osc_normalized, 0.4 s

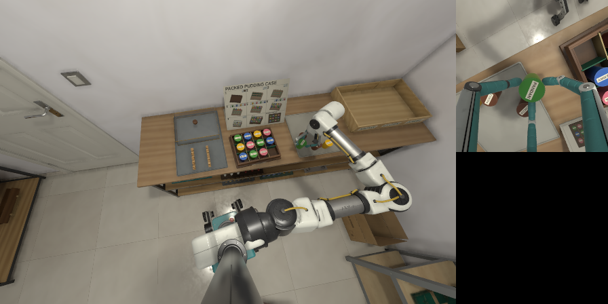R 356 -587 131, 0 -1 -100, 91 41 0, 44, tips 0 -28 199, 25 14 199, -25 14 199. Base. Camera 97 -31 980, 38 -12 -92, -32 -95 -1

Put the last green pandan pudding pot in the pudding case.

[0.136, 0.588, -0.016, -0.004, 0.002, -0.631, 0.67, 0.000, 0.006, 0.000, 0.000, 0.000, 0.000, 0.000, 0.000, 0.000, 0.000, 0.000, 0.000]
